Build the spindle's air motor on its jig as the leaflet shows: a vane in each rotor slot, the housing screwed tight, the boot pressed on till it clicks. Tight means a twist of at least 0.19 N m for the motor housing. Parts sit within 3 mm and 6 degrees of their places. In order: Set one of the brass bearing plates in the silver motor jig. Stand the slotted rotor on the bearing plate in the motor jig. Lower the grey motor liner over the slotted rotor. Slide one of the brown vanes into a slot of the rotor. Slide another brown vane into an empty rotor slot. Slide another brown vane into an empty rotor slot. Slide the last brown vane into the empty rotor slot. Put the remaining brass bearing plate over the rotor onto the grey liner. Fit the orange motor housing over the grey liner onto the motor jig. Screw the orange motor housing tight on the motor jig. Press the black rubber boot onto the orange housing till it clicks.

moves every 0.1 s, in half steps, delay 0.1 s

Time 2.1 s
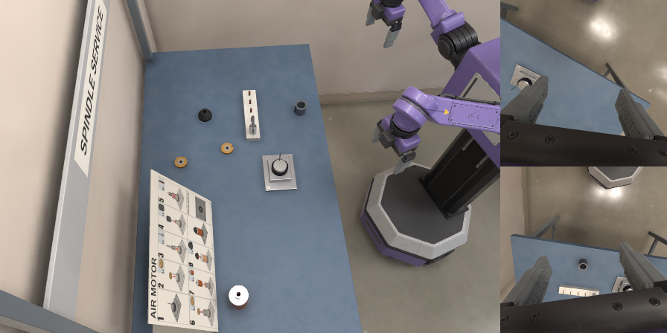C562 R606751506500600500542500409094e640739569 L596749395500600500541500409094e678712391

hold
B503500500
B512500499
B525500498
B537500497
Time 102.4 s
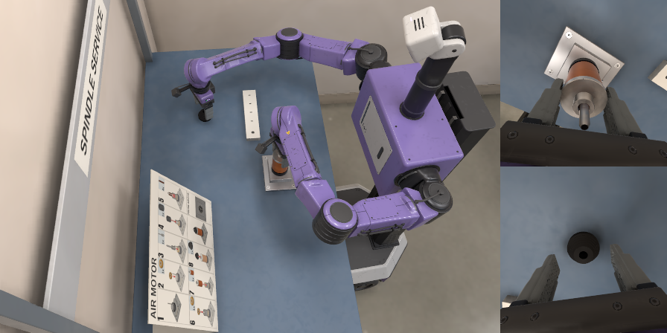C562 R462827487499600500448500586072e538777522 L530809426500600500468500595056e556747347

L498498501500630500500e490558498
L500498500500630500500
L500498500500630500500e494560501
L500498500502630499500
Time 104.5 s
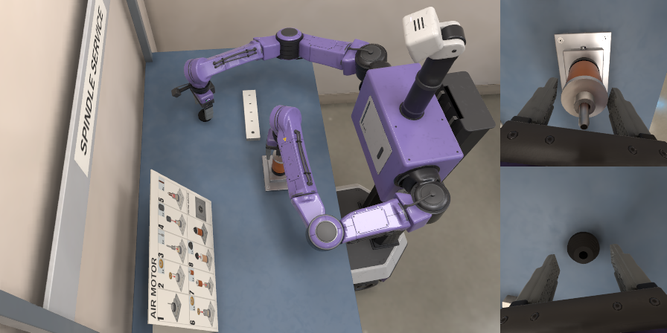C562 R462827487499600500448500586072e538777522 L530809426500600500600500493070e554772348

L500498500500372500500
L502498499501370502500e504448489
L502500499501370502500
L500500500500370500500e505448497
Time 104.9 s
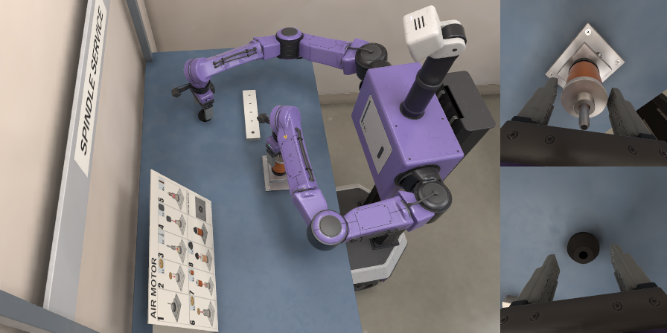C562 R462827487499600500448500586072e538777522 L530809426500600500574500567070e554762347

L500498500502370499500
L500498500500370500500e508448503
L500498500500370500500
L501500502500372500500e511448508
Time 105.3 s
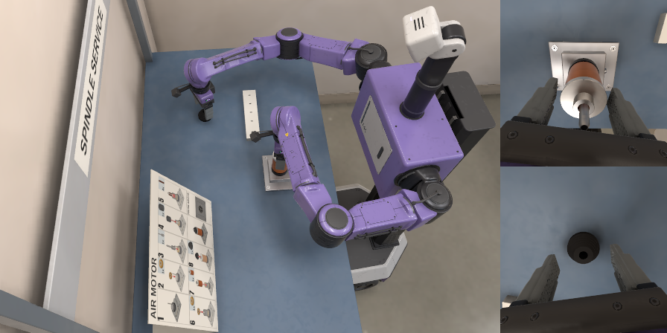C562 R462827487500600500448500586072e538777522 L530809426500600500499500600070e555752346

L500500500500370500500
L502500499500370500500e512448512
L500498500500370500500
L500498500500372500500e516448515
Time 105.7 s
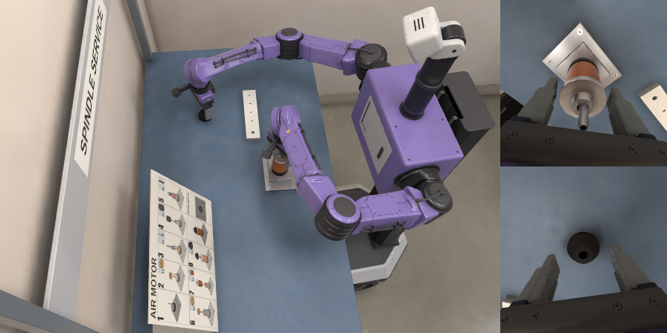C562 R462827487500600500448500586072e538777522 L530809427500600500425500567070e557741348

L500498500500372500500
L502500499500370500500e521450521
L500500500500370500500
L500498500500370500500e525450528
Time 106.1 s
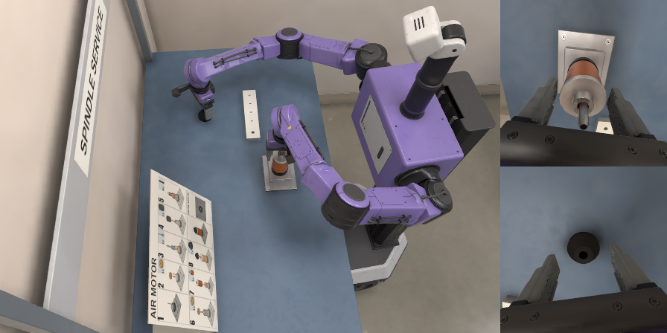C562 R462827487500600500448500586072e538777522 L530809427500600500401500490070e561731352

L500498500500372500500
L500498500500372500500e527450534
L500500500500370500500
L500498500500370500500e532454540
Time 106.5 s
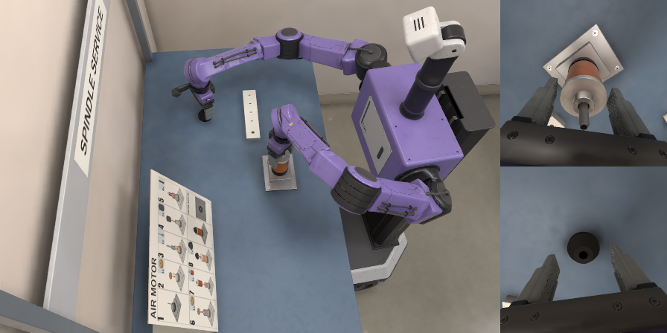C562 R462827487500600500448500586072e538777522 L530809427500600500440500420070e566722358

L500500500500370500500
L500498500500372500500
L499500498500372500500e537462549
L501498497500370500500
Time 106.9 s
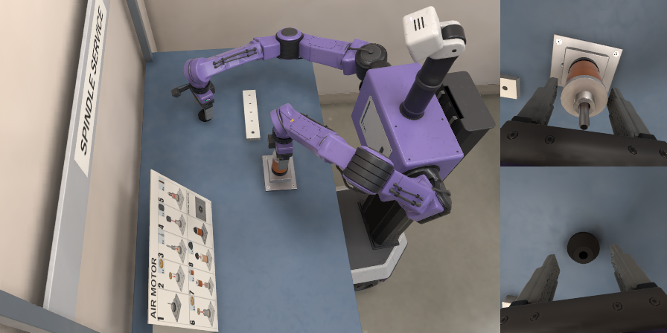C562 R462827487500600500448500586072e538777522 L530809427500600500520500402070e572713367

L502500499500370500500e538472551
L500500500500370500500
L500500500500372500500
L500498500500372500500e538484557
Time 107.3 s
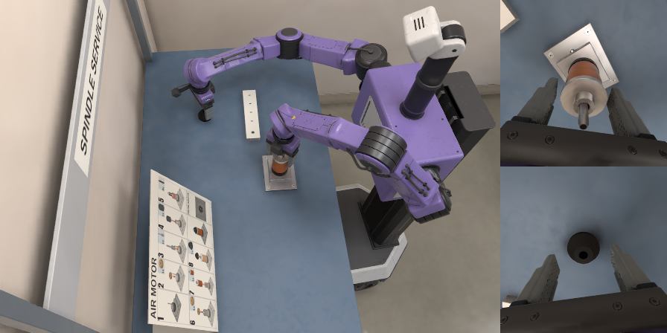C562 R462827487500600500448500586072e538777522 L530809427501600500591500458070e581707380

L500498500498396501500
L500500500498440501500
hold
hold
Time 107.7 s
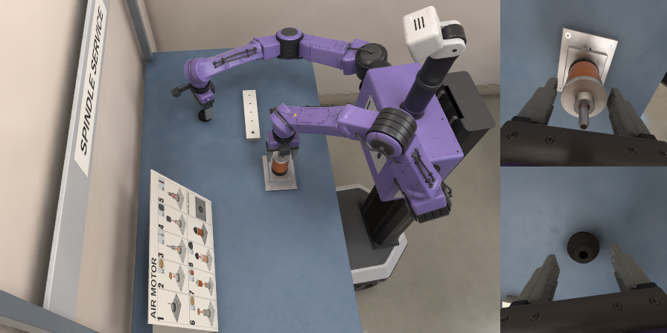C562 R462827487499600500448500586072e538777522 L530809427500600500599500513070e585706386

L499500498500500500460
L502500499500502500460
L500498500501500502460
L499498498501500502490
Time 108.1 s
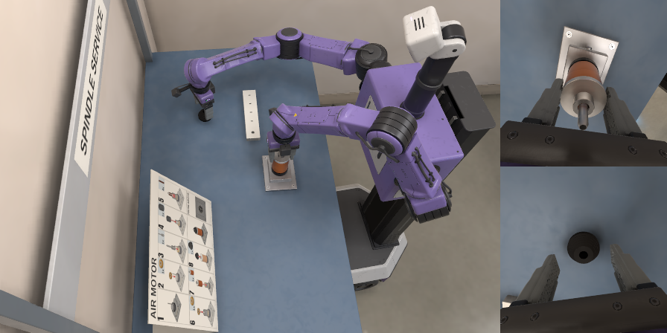C562 R462827487499600500448500586072e538777522 L530809427501600500599499515056e585706386

L499498498501500502490
L499498498500500500490
hold
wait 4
L499498498500546500500
